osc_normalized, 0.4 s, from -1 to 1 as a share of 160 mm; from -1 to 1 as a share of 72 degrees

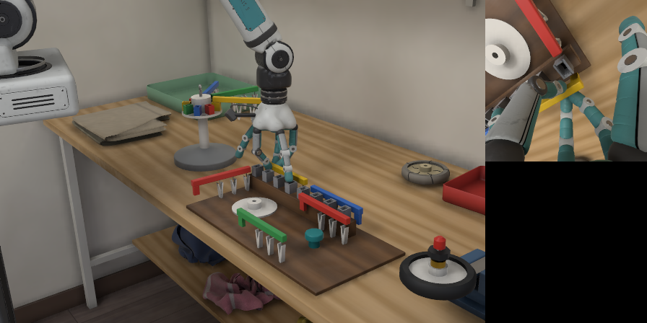R 589 -27 848, -4 -1 -100, 97 24 -4, 7, tips 0 -12 146, 96 -31 142, 6 9 145, -6 9 146, -100 -33 139. Base. Camera 73 -1281 1387, 31 88 -36, 94 -35 -5

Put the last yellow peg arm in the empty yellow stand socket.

[0.076, 0.019, 0.115, 0.002, -0.006, 0.000, 1.00, 0.000, 0.000, 0.000, -0.018, 0.003, 0.008, 0.000, 0.000, 0.000, 0.000, 0.000, 0.000, 0.025, 0.008, 0.012, 0.000, 0.000, 0.000]
